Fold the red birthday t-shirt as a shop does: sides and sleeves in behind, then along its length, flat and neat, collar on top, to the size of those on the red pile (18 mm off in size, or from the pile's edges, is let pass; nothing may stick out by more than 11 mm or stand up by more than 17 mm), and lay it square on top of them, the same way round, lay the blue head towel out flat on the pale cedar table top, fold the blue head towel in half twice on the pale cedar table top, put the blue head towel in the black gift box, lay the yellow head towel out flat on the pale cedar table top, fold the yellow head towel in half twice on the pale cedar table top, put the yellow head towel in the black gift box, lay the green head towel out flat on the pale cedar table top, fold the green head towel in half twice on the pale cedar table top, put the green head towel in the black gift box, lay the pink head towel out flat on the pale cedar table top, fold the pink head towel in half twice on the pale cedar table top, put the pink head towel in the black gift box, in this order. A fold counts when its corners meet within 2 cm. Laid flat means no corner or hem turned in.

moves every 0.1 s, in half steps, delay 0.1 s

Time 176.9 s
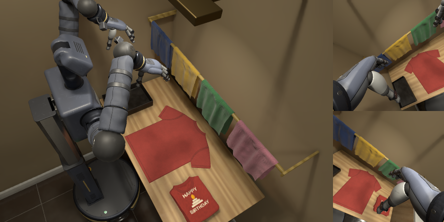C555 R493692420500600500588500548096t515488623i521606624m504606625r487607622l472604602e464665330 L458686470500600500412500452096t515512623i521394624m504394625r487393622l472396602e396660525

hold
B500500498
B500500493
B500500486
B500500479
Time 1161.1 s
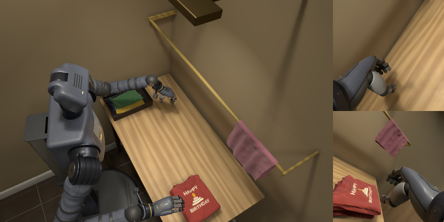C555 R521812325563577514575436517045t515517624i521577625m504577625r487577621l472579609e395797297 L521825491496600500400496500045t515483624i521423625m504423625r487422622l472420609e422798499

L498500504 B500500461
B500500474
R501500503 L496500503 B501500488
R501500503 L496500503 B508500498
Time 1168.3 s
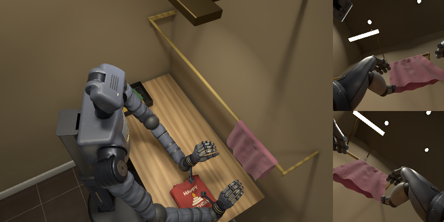C555 R595784345573455551460411479047t515516624i521578625m504577625r487578621l472580609e500799315 L574782385590457508542590507047t515484624i521422625m504423625r487421622l472420609e492802443

R531500514 L531492510502500501500e531476504
R530498516 L531492514e531478505
R532498517 L530494516e529478505
R531498514 L529496514e526480501
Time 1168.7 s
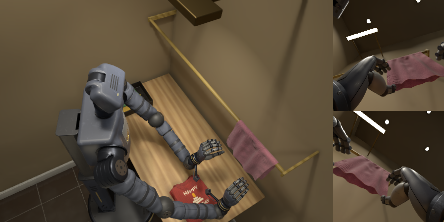C555 R602784348573455551460411479046t515516624i521577625m504577625r487578621l472580609e509795322 L581781387590457507542590507046t515484624i521423625m504423625r487422622l472420609e498797443

R526496514 L525496514e522484499
R519496511 L519498511e516488499
R514496509 L515498507e512488499
L507498503e508492497
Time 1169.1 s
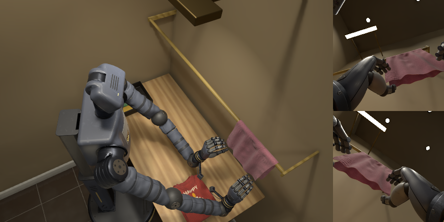C555 R607784351573455551460411479046t515516624i521577625m504577625r487578621l472580609e520785331 L586780390590458507542590508046t515484624i521423625m504423625r487422622l472420609e504793444

R503498504e511486510 Le503496499
Re497504496
hold
hold
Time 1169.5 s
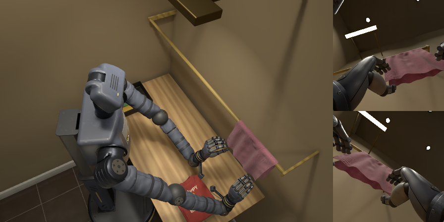C555 R608783351573455551460411479046t515516624i521577625m504577625r487578621l472580609e521784332 L586780390590458507542591508046t515484624i521423625m504423625r487422622l472420609e504792444

hold
R498500504 L501500503
R497498507i500501500 L505500504l500499500e506494501
R496496514 L506498507e510490502
R494494517m500501500 L506494507i500499500m500499500r500499500e511490505
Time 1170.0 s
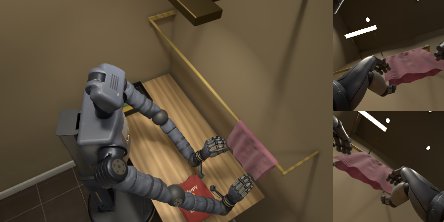C555 R608783352573455551460411479046t515516624i521577625m504577625r487578621l472580609e518787330 L587780391590458507542591508046t515484624i521423625m504423625r487422622l472420609e505791444

R493492521 L507492510e510494507
R492490523l500501500 L508490511498498499500t500501500e506494507
R493486519 L507488508
R496486514 L504486502
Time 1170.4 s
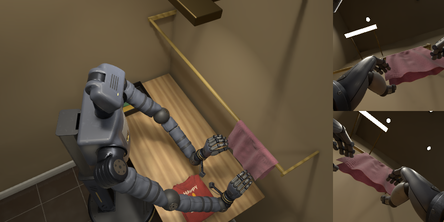C555 R606781357573455551460411479047t515516624i521578625m504578625r487578621l472581609e513792327 L588778393590457508542590507047t515484624i521422625m504422625r487421622l472420609e506790445

R496482509 L502484501
R497478507 L501482503
R497476505 L501478503
R498474504 L500478500e510490516
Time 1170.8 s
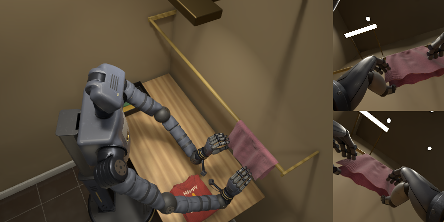C555 R606777359573455551460411479047t515516624i521578625m504578625r487578621l472581609e511794325 L589775393590457509542590507048t515485624i521422625m504422625r487421622l472420609e507789448

R497472501 L498476499e510490516
R497476496 L498474499
R495480491 L496476498
R495484487 L494480499
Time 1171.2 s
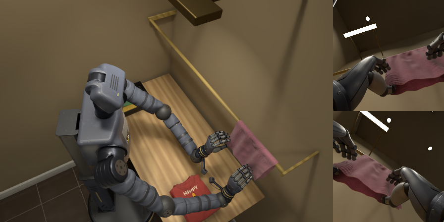C555 R605772359573455551460411479047t515516624i521578625m504578625r487578621l472581609e508795321 L589769393590457508542590507048t515485624i521422625m504422625r487421622l472420609e509788451

R496488480 L491486496
R498494477l500499500 L489490495t500499500i500501500r500503500l500503500
R498496475 L485496493r500501500l501500500
R499498473t500501500r500497500l500497500 L485498493r500503500l500502500
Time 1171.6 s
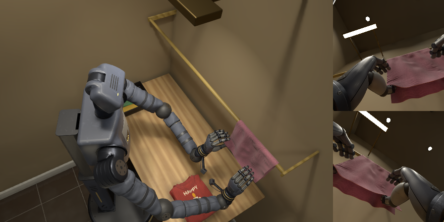C555 R605770355573455551460411479047t515516624i521578625m504578625r487578621l472581609e507795319 L587767392590457509542590507048t515485624i521422625m504422625r487422622l472420609e509788452

R500500476i500499500m500499500r500499500l501500500 L487498494m500501500r500499500l500499500
R502500481 L489498495
R501500487r500501500l500501500 L493500497
R500500491 L495500497
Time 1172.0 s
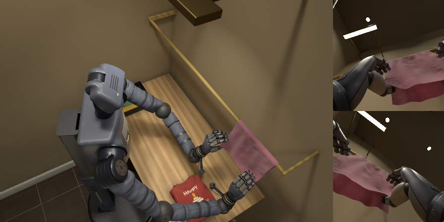C555 R605770350573455551460411479046t515516624i521577625m504578625r487577621l473580609e507794317 L584766391590458508542590507046t515484624i521423625m504422625r487423622l472421609e508788453

hold
hold
R500500500
hold
hold
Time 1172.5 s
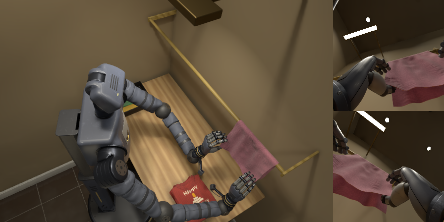C555 R605770349573455551460411479046t515517624i521577625m504577625r487577621l472580609e507794316 L584766391590457508542590507046t515484624i521423625m504423625r487422622l472420609e508789453

hold
R500502500t500502500i500498500m500497500r500498500l500497500 L500502500t500497500i500502500m500503500r500502500l500502500
R500504500t500504500m500499500r500495500l500494500 L498504499t500496500m500501500r500506500l500506500
R499504502t500503500i500498500m500497500r500497500l500498500 L498506499t500497500i500503500m500503500r500504500l500503500
R499504502t500502500m500499500r500495500l500496500 L499506497t500498500m500501500r500505500l500505500
R498506499498500499500t500507499i499496500m500497500r500496500l500497500 L501506498500502500500t500493499i500504499m500502500r500504500l500504500
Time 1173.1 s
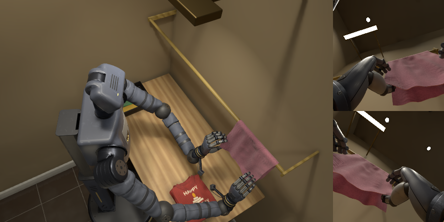C555 R605770349573455551460411479041t515519624i521575625m504575625r487574621l472575609e508794316 L584767390590457508542590507041t515481624i521425625m504425625r487427622l472425609e508789453

R498506499t500504500i500496500m500495500r500495500l500496500 L500504500t500496500i500505500m500505500r500505500l500505500
R500504500t500503500i500496500r500496500l500496500 L498504499t500497500
R499504502t500502500i500496500m500495500r500495500l500495500 L498506499t500498500i500503500m500505500r500504500l500505500
R499504502t500503500i500496500m500495500l500495500 L498506499t500497500i500505500m500505500r500503500
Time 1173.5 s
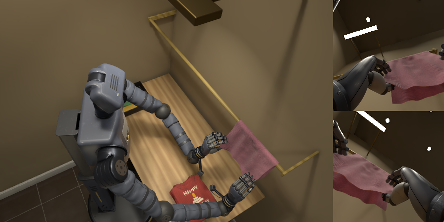C555 R605772349573455552460411479032t515524624i521571625m504571625r487569621l472572609e508794317 L584768390590457508542590507032t515476624i521430625m504429625r487432622l472429609e508789452

R498506499i500496500m500495500r500495500l500495500 L498504499m500505500r500505500l500505500
Rt500503500i500496500m500495500 L499504497t500497500i500504500m500505500
R500504500t500503500i500496500m500495500r500495500l500495500 L499506497t500493500i500505500m500505500r500505500l500505500
R500506500t500503500i500496500m500495500 L498506499t500497500m500505500
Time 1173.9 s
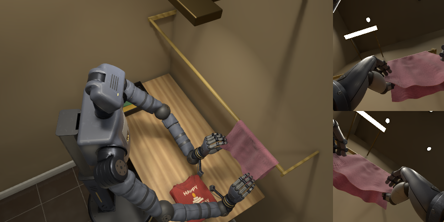C555 R604773349573455552460411479024t515527624i521566625m504565625r487563622l472566609e508794317 L584769390590457508542590507023t515474624i521435625m504435625r487437622l472435609e507789451

Rt500507500i500496500m500495500r500495500l500495500 L500506500t500494500i500505500m500505500r500505500l500505500
R499504502t500504500i500496500m500495500 L500504500t500497500i500505500m500505500
R499504502t500504500i500496500m500495500r500495500l501494500 L498504499t500497500i500505500m500505500r500506500l500506500
R498504499t499504500i500496500m500495500r500495500l501494500 L498504499t500497500i500505500m500505500r500506500l500506500
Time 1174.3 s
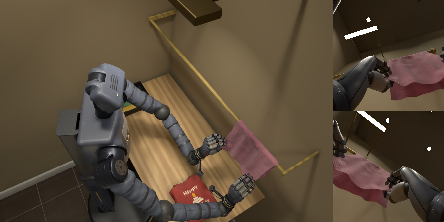C555 R605774349573455552460411479011t516533624i521561625m504558625r487557622l472560609e508794318 L583771390590457508542590507010t515467624i521441625m504442625r487442622l472440609e507790450

R498504499i500496500m500495500r500495500l500494500 L501506498t500496500i500505500m500505500r500506500l501506500
Rt500504500i500496500m500495500r500495500l500494500 Li500505500m500505500r500506499l501506500
Rt500504500i500495500m500495500r500495500l500494500 Lt500496500i500506500m500505500r500506499l500506500
Rt500504500i500495500m500494500r500495500 Lt499496500i500506499m500505500
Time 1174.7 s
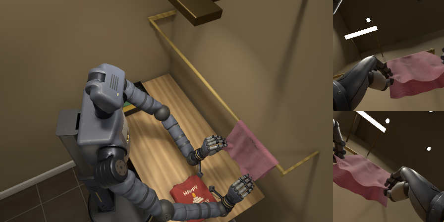C555 R604775349573455552460411479003t515536624i521556625m504552626r487552622l472553610e508794318 L583772389590457508542590507002t516464624i521446626m504447625r487449622l472447610e507790450

Rt500504500i500495500 Li500506499m500505500
Rt500505500i500495499 Lt500494500
Rt500506500i500494499 Lt500493500
Rt500508500 Lt501493498i499505499m500502499
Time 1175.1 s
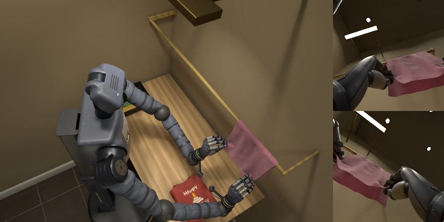C555 R604775349573455552460411479000t515538625i521552626m503549627r487547622l472549610e508794318 L584772389590457508542590507000t515463626i522450625m504452626r487453621l472451609e507790450

Rt501509497i499495498m501496498 Lt501486495i498508497m500504498
R500500500t501516494i498491497m501495497 Lt502479492i498512495m501506496
Rt502524491i498486495m501493496 Lt503478492i498512495
hold
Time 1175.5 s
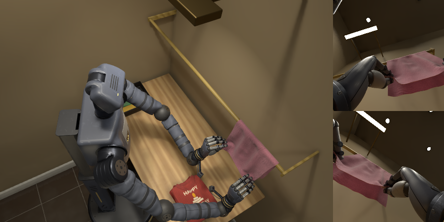C555 R604775349573455552460411479000t515539626i521552626m504548626r487547622l472549610e508794318 L584772389590457508542590507000t514463625i521451625m504453626r487453621l472452609e507790450

R496498498 L496498500
R493496497 L492498498
R488494492 L487496494
R485492491 L482494492
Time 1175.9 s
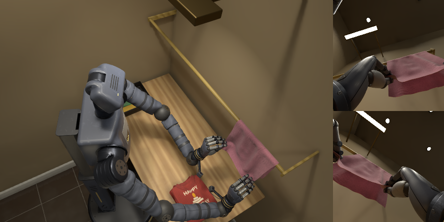C555 R604774348573455552460411479000t515540626i522551626m503549626r487547622l472549610e508794317 L583772389590457508542590507000t513462625i520450625m504453626r487453621l472452609e507790450

R481488489 L477494492
R477486487499498502500 L476494491
R475486486 L474492490
R476486485 L472492489
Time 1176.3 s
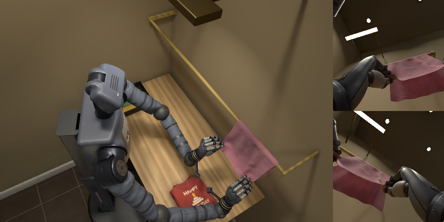C555 R599772346573456552461410480000t515540626i522551626m503549626r487547622l472549610e501797311 L578770387590458508542590507000t513462625i520450625m504453626r487453621l472452609e505791452

R477488487 L476494489
R481488489 L482496492
R486492491 L485496495
R492494494 L488496497
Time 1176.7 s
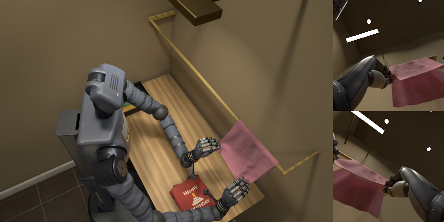C555 R595769343573456552461410480000t515540626i522551626m503549626r487547622l472549610e497798306 L573769385590458508542591507000t513462625i520450625m504453626r487453621l472452609e504792452

hold
hold
L500500500
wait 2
L500500500502500501500
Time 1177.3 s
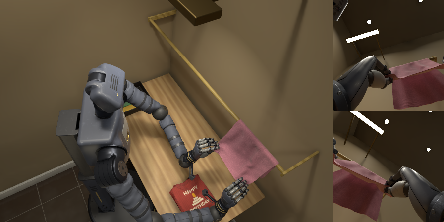C555 R594769342573456552461410479000t515540626i522551626m503549626r487547622l472549610e496798306 L572769384590457508542590507000t513462625i520450625m504453626r487453621l472452609e504793452

hold
hold
R493492497499502502500 L493492497500502500500
R487484494 L486484496
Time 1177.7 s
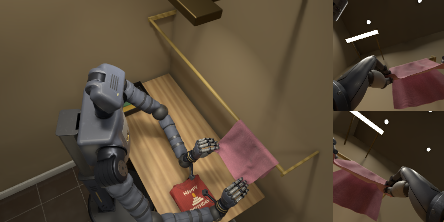C555 R594768342574457552461410480000t515540626i522551626m503549626r487547622l472549610e495798305 L572768384590458507542591507000t513462625i520450625m504453626r487453621l472452609e504793453

R480474491499502502500 L479474493500502500500
R475466488499504502500e467506480 L475466488500504500500
R470456484500504500500 L471456486500506500500
R470448484500506500500 L470448488
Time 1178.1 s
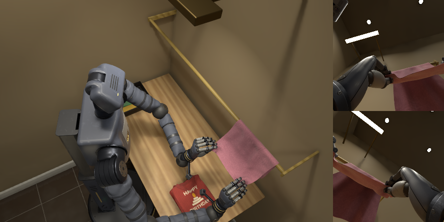C555 R590763340575458551462409481000t515540626i522551626m503549626r487547622l472549610e491799302 L568763382591458505542591506000t513462625i520450625m504453626r487453621l472452609e504792455

R473444487499506502500 L474444490499504502500
R478442490499504502500 L477442492499506502500
R483440490499504502500 L481440493501506503500
R486438491499504502500 L485438495501504503500
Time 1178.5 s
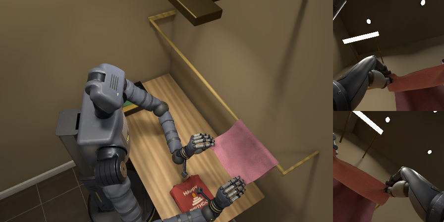C555 R585751337577459548462409483000t515541626i522551626m503549626r487547622l472549610e484799296 L562751380591459502540591505000t513462625i520450625m504453626r487453621l472452609e505791457

R487438494498504504500 L486438496501504503500e515484507
R487436494498504504500 L489436495498506504500e517482506
R488434497499504502500 L491434496498506504500
R490434498499504502500 L491434496501506503500
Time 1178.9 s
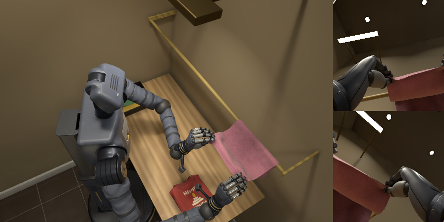C555 R582735336580462546464408486000t515541626i522551626m503549626r487547622l472549610e482797292 L560735378593463498537593503000t513462625i520450625m504453626r487453621l472452609e509787459

R493434497499506502500 L492434498501504503500
R495436497499504502500 L494436499501504503500
R494436499499504502500 L496434500498504504500
R495436497498504504500 L496436500498504504500e518476495
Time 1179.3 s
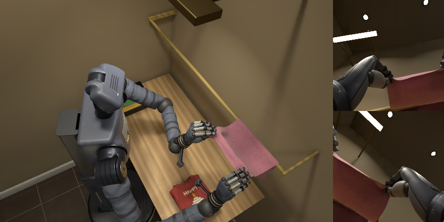C555 R581721335582464544465407488000t515541626i522551626m503549626r487547622l472549610e484795291 L559721378594465495535594502000t513462625i520450625m504453626r487453621l472452609e511784458

R496434498498504504500 L496436500501506503500
R496434498498504504500 L496436500501506503500
R496436500499504502500 L497436501500504504500
R496436500499504502500 L497434501500504504500
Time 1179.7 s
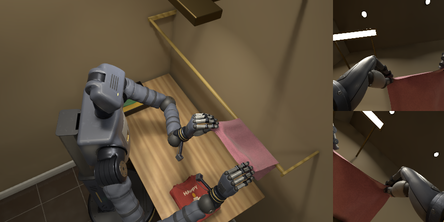C555 R580709335584466542468406490000t515541626i522552626m503549626r487547622l472549610e488793291 L558710377594467492533594501000t513462625i520450625m504453626r487453621l472452609e514780457

R497436501498504504500 L496434500501504503500e519470487
R496434498498504504500 L497436501501504503500e521466488
R498434499498504504500 L497434501501504503500e520464485
R497434501 L497434501498504504500e518464484
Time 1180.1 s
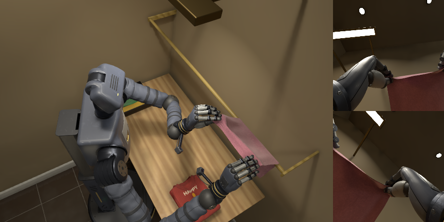C555 R580696334586469540469405492000t515541626i522552626m503549626r487547622l472549610e495790293 L558696377595470489530595501000t513462625i520450625m504452626r487453621l472452609e518774455

R497434501499502502500 L499436502498502504500e518462484
R500436500498502504500 L500436500500500504500e520456485
R500436500498502504500 L500436500e526436497
R502436501498500504500 L502434501500500504500e526426501
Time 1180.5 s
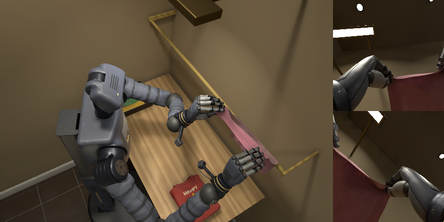C555 R580682334587471539472404493000t515541626i522552626m503549626r487547622l472549610e504785295 L558682377596473488527596500000t513462625i520450625m504452626r487453621l472452609e523765451

R501434503498500504500 L501434503e523418507
R501434503498500504500 L501434503500500504500e518424504
R501434503498500504500 L501436503502500505500e514426504
R502436501498502504500 L501436503e509422504
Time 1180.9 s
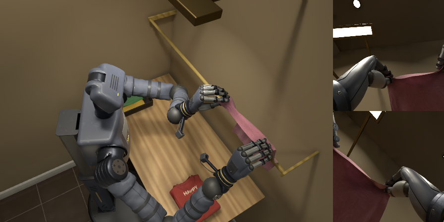C555 R581666335588475540475403495000t515541626i522552626m503549626r487547622l472549610e515772296 L558666378596476488524597500000t513462625i520450625m504452626r487453621l472452609e528745452

R502434501497502505500 L503436504500500504500e505426503
R503434504499500506500 L503434504501500507500
R503434504499500506500 L503436504501500507500
R505438504497500505500 L504438502502500505500e496426509
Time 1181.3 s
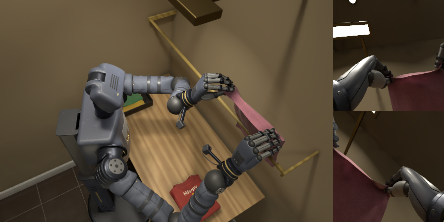C555 R582652335589479540479402496000t515541626i522552626m503549626r487547622l472549610e522760297 L559652378597481488520598501000t513462625i520450625m504452626r487453621l472452609e529731451

R505444503 L505444503500500504500e494428513
R504452502498500504500 L504450506500500504500e494450504
R501464503498500504500 L503464504
R502474501 L502474501501500503500
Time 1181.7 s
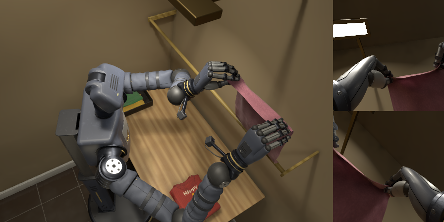C555 R583643336590482540481402497000t515541626i522552626m503549626r487547622l472549610e525751297 L560643379598484488517599501000t513462625i520450625m504452626r487453621l472452609e528721452

L502488501
R500496500 Li500512495
hold
hold
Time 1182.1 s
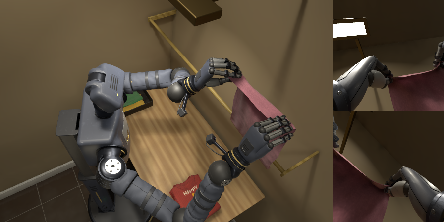C555 R583641336590482540482402498000t515541626i522552626m503549626r487547622l472549610e525748297 L561641379598485488516599502000t514462625i521451625m504452626r487453621l472452609e527718452

hold
hold
hold
hold
